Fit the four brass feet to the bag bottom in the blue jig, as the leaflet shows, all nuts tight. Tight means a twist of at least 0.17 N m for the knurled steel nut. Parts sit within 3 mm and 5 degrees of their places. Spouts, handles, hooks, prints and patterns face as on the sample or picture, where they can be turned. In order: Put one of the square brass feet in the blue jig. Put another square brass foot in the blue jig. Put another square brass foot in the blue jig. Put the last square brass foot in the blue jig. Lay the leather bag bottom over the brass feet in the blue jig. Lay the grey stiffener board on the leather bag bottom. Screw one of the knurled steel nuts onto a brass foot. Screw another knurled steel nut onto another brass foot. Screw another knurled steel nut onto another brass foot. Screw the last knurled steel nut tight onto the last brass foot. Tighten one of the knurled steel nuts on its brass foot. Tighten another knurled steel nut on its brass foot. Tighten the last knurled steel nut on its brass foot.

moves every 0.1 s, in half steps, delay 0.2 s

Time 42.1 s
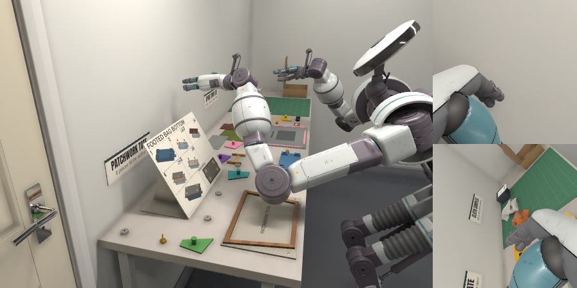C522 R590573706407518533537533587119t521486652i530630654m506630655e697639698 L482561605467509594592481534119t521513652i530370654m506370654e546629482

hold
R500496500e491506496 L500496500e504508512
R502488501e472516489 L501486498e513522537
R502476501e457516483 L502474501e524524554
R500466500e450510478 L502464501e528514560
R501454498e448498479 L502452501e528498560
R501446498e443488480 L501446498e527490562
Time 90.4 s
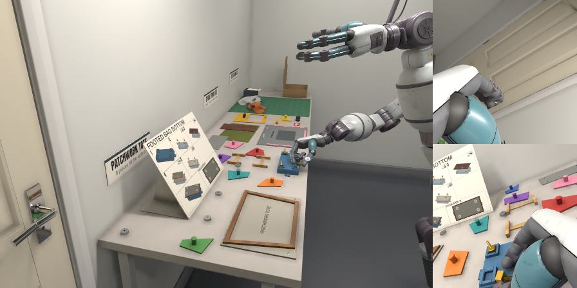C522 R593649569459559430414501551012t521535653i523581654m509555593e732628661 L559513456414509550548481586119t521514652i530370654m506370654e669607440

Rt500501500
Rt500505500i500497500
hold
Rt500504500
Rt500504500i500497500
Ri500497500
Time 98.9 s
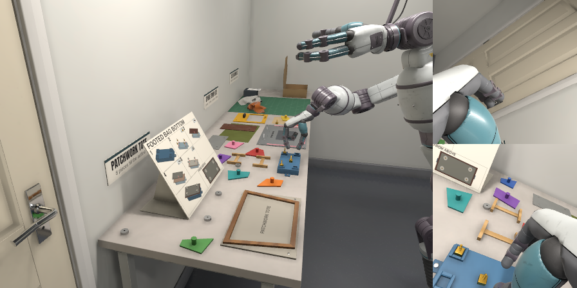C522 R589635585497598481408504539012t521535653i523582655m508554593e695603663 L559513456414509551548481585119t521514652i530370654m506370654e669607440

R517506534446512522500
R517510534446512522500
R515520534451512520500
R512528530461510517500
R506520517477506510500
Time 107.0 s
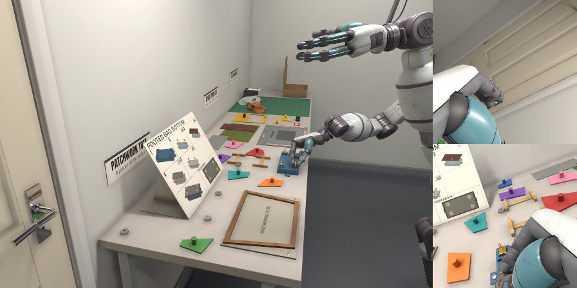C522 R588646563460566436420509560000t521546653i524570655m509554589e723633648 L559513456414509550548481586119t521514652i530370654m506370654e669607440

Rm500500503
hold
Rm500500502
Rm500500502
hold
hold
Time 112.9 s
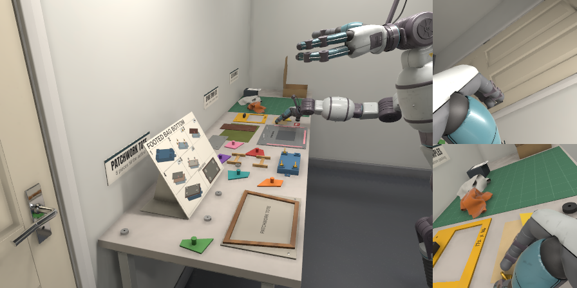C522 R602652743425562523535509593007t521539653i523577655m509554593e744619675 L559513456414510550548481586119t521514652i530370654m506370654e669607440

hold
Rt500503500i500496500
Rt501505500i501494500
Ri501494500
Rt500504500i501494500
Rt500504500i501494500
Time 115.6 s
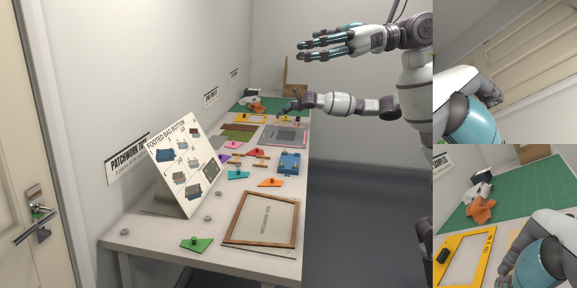C522 R602641740425561523536509593000t521545653i525567655m509554588e745617677 L559513456414509550548481586119t521514652i530370654m506370654e669607440

R500486461500482500500
R500480435500470500500e545484522
R500478414500462500500e555476528
R500480397500458500500e556474526
R499484388500458500500e549474523
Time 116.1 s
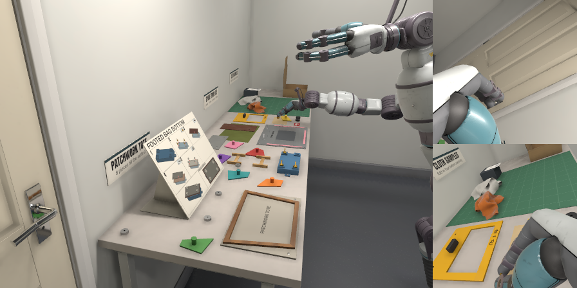C522 R602639732422561514524509597000t521545653i525567655m509554588e750615679 L559513456414509550548481586119t521514652i530370654m506370654e669607440

R498486385498458499500e542472523
R496488385498458499500e535468525
R496486385497456501500e528464526
R497490383497456501500e521462528
R497494381498456499500e513462527
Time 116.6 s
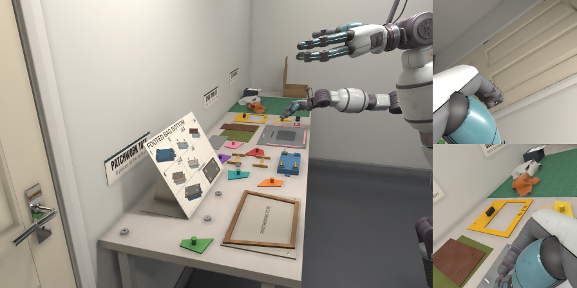C522 R601635702423562486489509599000t521545653i525567655m509554588e761609685 L559513456414509550548481586119t521514652i530370654m506370654e669607440

R495494382500456500500e502460527
R495498382500456500500e494458526
R494500384498454499500
R494502384498454499500
R494506384498454499500
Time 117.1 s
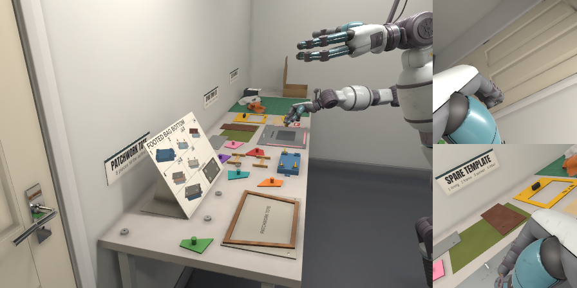C522 R601634670434562458453509588000t521545653i525567655m509554588e763600691 L559513456414509550548481586119t521514652i530370654m506370654e669607440

R493508381499456502500e461468517
R492508383499456502500e452470513
R492510383498456499500e446478507
R491510387498456499500
R492514400500460500500
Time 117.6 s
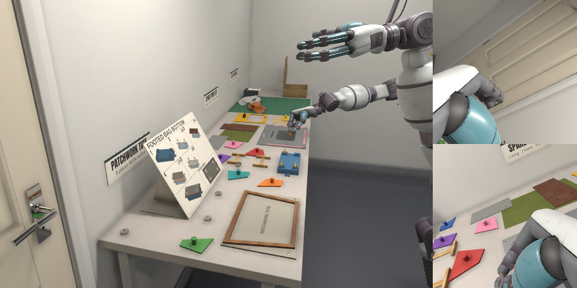C522 R601635638455562436423509563000t521545653i525567655m509554588e755593695 L559513456414510550548481586119t521514652i530370654m506370654e669607440

R494518416500468500500
R496518434498474499500
R496516451498480499500
R497508475
R499504491500496500500
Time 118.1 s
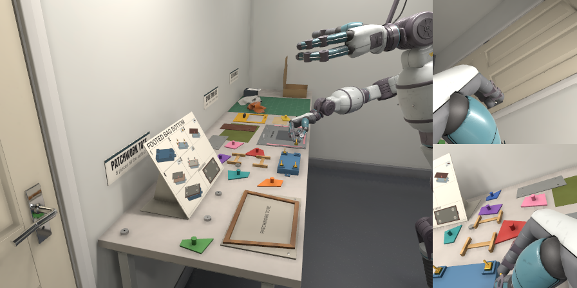C522 R601639613477562425407509536000t521545653i525567655m509554588e742593693 L559513456414510550548481586119t521514652i530370654m506370654e669607440

hold
hold
R497504486
R494504472
R493506458
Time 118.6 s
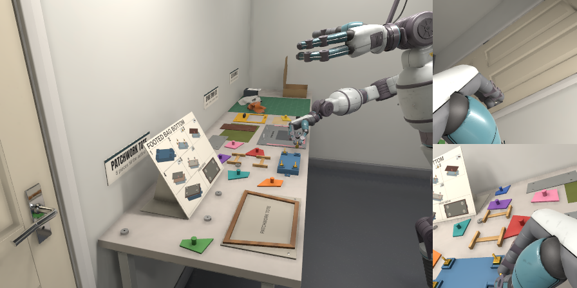C522 R600640610481562424405509531000t521545653i525567655m509554588e739593692 L559513456414509550548481586119t521514652i530370654m506370654e669607440

R490504460
R492508465
R494508476
R499510487
R500512496
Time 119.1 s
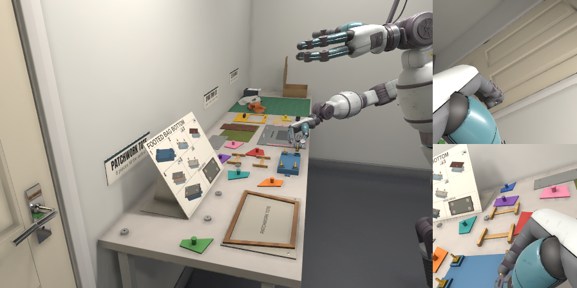C522 R598642601481562424405509531000t521545653i525567655m509554588e736600687 L559513456414509550548481586119t521514652i530370654m506370654e669607440

R500512500
R500512500
R500512500
R500512500
R500508500
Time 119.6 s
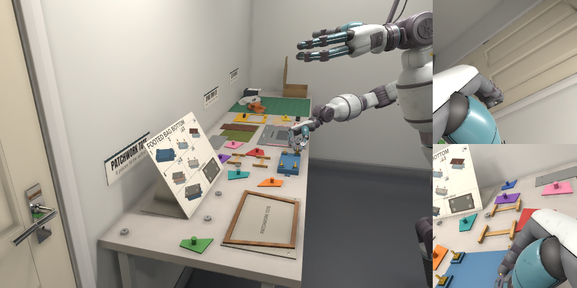C522 R598645599481562424405509531000t521545653i525567655m509554588e736602686 L559513456414509550548481586119t521514652i530370654m506370654e669607440

hold
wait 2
Rt500502500i500499500
Rt500499500i500499500
Ri500501500
Rt500499500
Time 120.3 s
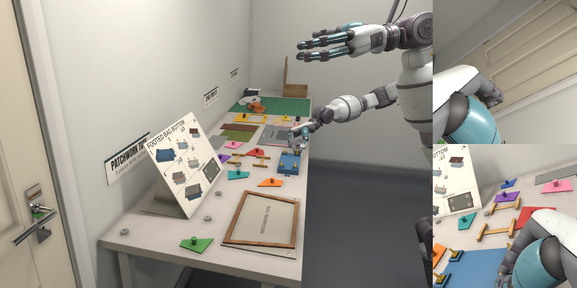C522 R598646599481562424405509531000t521545653i525567656m509554588e736603685 L559513456414509550548481586119t521514652i530370654m506370654e669607440

Rt500499500i500502500
Rt500498500
Rt500495500i499505500
Rt500493500i499509499m500500503
Rt500496500m500500504
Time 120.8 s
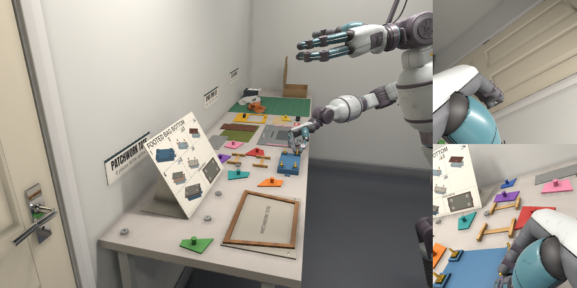C522 R598647599481562424405509531000t521543653i525569656m509554588e736603685 L559513456414509550548481586119t521514652i530370654m506370654e669607440

Rt500499500
Rt500501500m500500502
hold
Rm500500501
hold
R502496507
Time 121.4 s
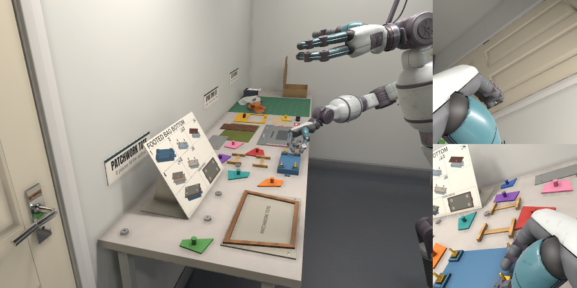C522 R598647599481562424405509531007t521538653i524577655m509554592e736603685 L559513456414509550548481586119t521514652i530370654m506370654e669607440

R504490517
R507484526
R506480533
R501478537e506462524
R494476538
R484474545
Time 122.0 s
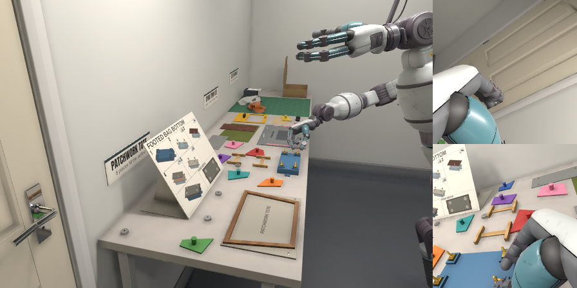C522 R599644604481562424405509531007t521538653i524577655m509554593e738599689 L559513456414509550548481586119t521514652i530370654m506370654e669607440

R477472553
R472470555
R476476544
R485484528
hold
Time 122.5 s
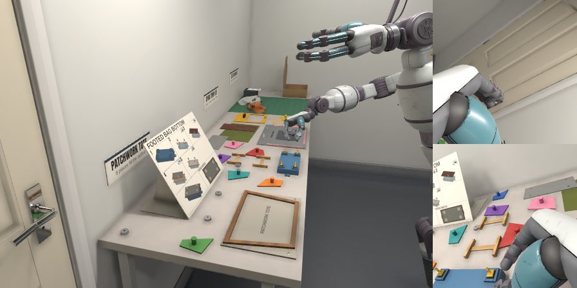C522 R595637616481562424405509531007t521538653i524577655m509554593e736590693 L559513456414509550548481586119t521514652i530370654m506370654e669607440

R499498504
hold
hold
Rt500499500i500503501m500500501
Rt500488502i500514503m499500513
Rt500470503i501531503m498517541
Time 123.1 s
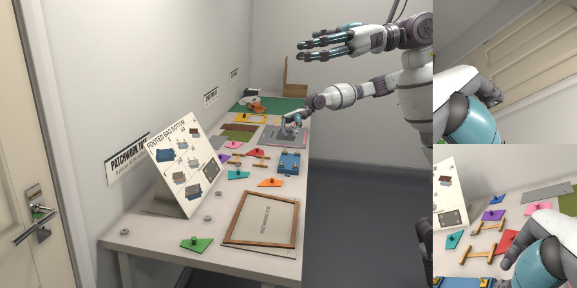C522 R593635620481562424405509531007t521538653i524578655m509554593e736589694 L559513456414509550548481586119t521514652i530370654m506370654e669607440

Rt501461501i504535501m499544555
Rt501463496i509534496m501569542
Rt500476496i508522496m502549518
Ri506512497m502529502
Rm501513500
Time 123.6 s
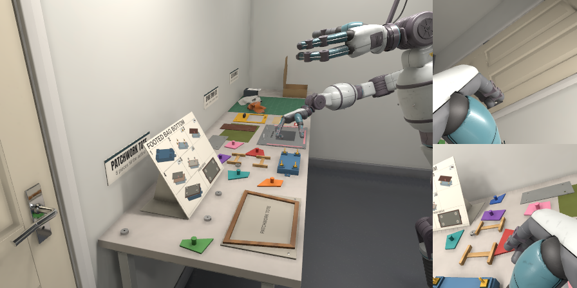C522 R593635620481562424405509531102t522494654i530623656m508610655e736589694 L559513456414509550548481586119t521514652i530370654m506370654e669607440

hold
Rm500504500
hold
R500498500t500508501i500497501m500497499
R500496500t500510502i500493501m500493500
R500494500t500508501i500490501m500491500
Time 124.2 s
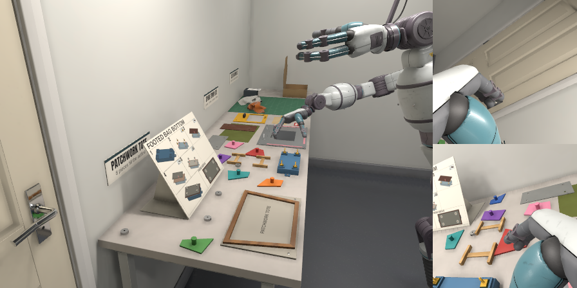C522 R593635620481562424405509531119t521487652i534630654m509630655e736589694 L559513456414509550548481586119t521514652i530370654m506370654e669607440

Ri500496500m500495500
Ri500497500m500496500
Rt500506501
Rt500501500i500500499m500499500
Rt500501500i500501500m500499500 B501499502
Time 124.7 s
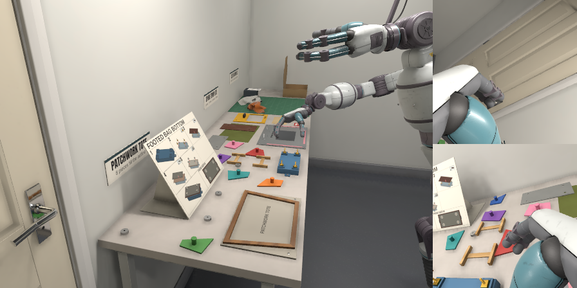C522 R593634620481562424405509531103t521497653i534620655m509620655e736588694 L559513456414509550548481586119t521514652i530370654m506370654e669607440

Rt500497500i500499500 B505494506
Rt500498500 B511488513
B517481520
B522475526
B526470531
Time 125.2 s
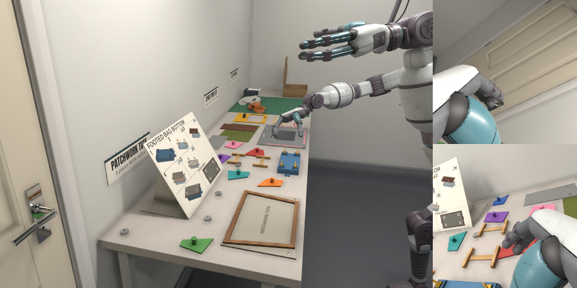C522 R589633618483562423405509529101t521497654i534618655m509619655e731588695 L559513453413509548546481587119t521514652i530370654m506370654e669607440

B529468535
B531466537
B531465538
B531466538
B529468536
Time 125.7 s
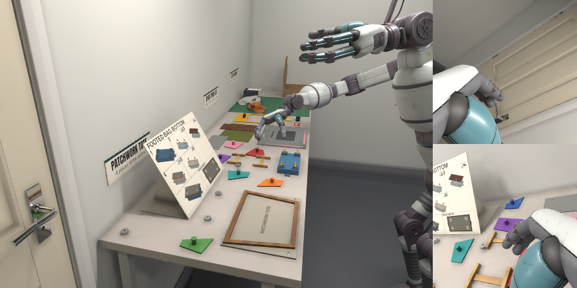C522 R566634613493562422402509517101t521497654i534618655m509619655e700588705 L556513445408509537535481592119t521514652i530370654m506370654e667607445

B527470532
B523474527
B518480522
B512486516
B506492509
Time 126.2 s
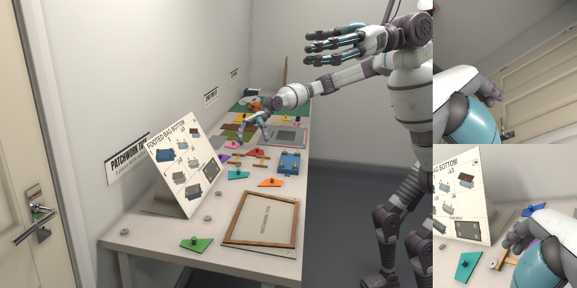C522 R544634604502562421401510505101t521497654i534618655m509619655e665588711 L554513437404510526524481595119t521514652i530370654m506370654e665607449

hold
hold
hold
hold
hold
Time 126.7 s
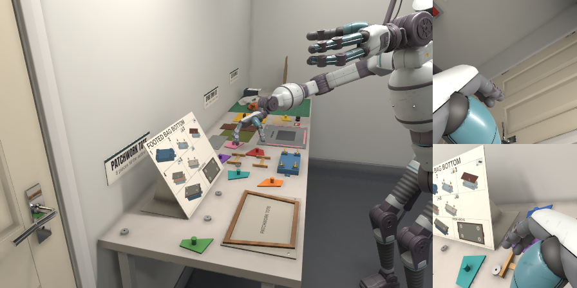C522 R541634601504562422400509503101t521497654i534618655m509619655e657588712 L555513434403509524522481596119t521514652i530370654m506370654e664607450

hold
hold
hold
R502498518504510500500
R502498539511520500500
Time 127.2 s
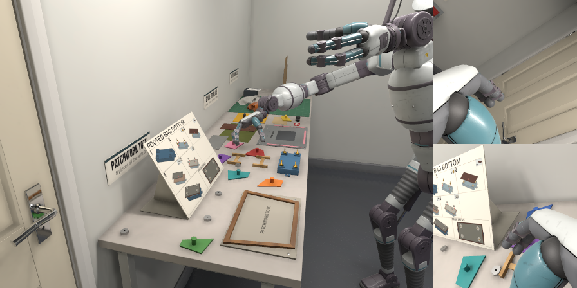C522 R541634601504562422400509503101t521497654i534618655m509619655e657588712 L554513434403509524522481596119t521514652i530370654m506370654e664607450

R503494568516532498500
R504494588519540495500
R502490604523546492500
R501490612523546490500
R500490614522546487500
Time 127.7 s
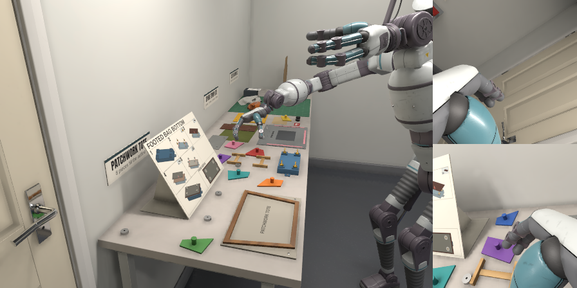C522 R540633617486571431405510529101t521497654i534618655m509619655e663584718 L554513434403509524522481596119t521514652i530370654m506370654e664607450

R498494613522546487500e512466520
R498496613522546487500e505468515
R498496615521546485500
R498498615520548482500
R498504615518548481500
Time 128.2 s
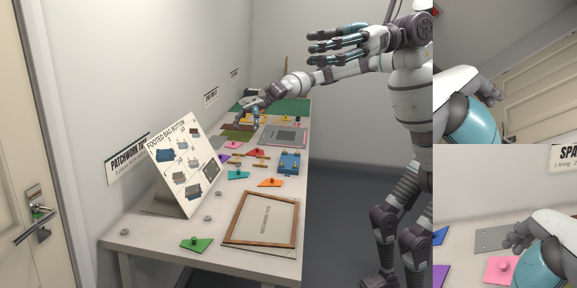C522 R539632648470584455426510567101t521497654i534618655m509619655e668576723 L554513434403509524522481596119t521514652i530370654m506370654e664607450

R497508613517546479500
R496508614515546478500
R494512614514548475500e467512481
R494514614512548475500e461518474
R492516613510548474500e457524468
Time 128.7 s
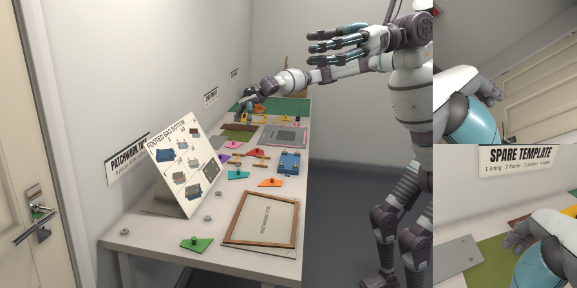C522 R538633679471594480462508592101t521497654i534618655m509619655e666576722 L554513434403509524522481596119t521514652i530370654m506370654e664607450

R494518614510548474500
R492520613510548474500
R492522607508544475500
R495526590506538479500
R497530574505532483500
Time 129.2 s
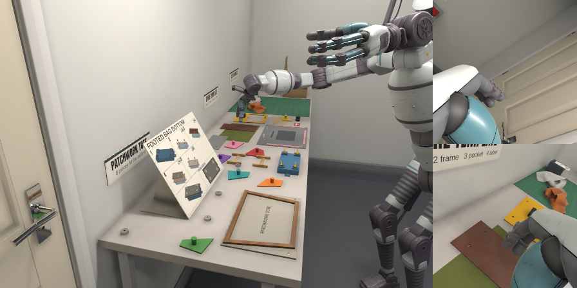C522 R537637710487599497505504600101t521497654i534618655m509619655e655581715 L554513434403510524522481596119t521514652i530370654m506370654e664607450

R498530555501524486500
R497526540500516489500
R498516521500508494500
R500508506
hold
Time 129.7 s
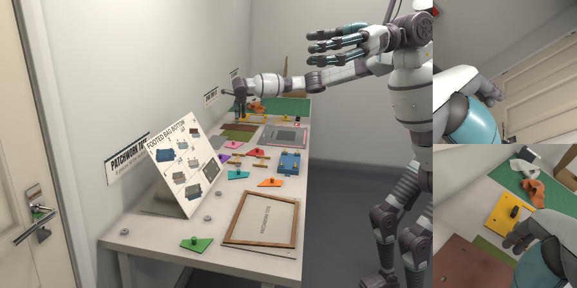C522 R536643726500600500528500596101t521497654i534618655m509619655e644584705 L554513434403510524522481596119t521514652i530370654m506370654e664607450

R501500498502500501500
hold
hold
R499516502
R499530502
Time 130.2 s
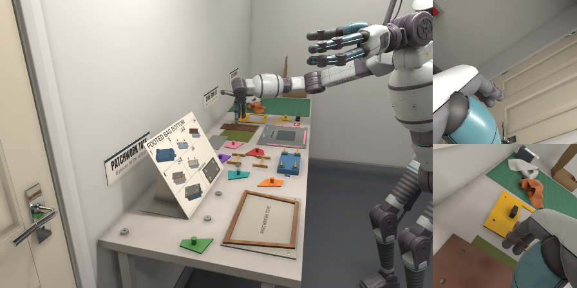C522 R536643726500600501529499596101t521497654i534618655m509619655e643585705 L554513434403509524522481596119t521514652i530370654m506370654e664607450

R499538502e496508494
R498536499
R498528499
R501524498
R500518500
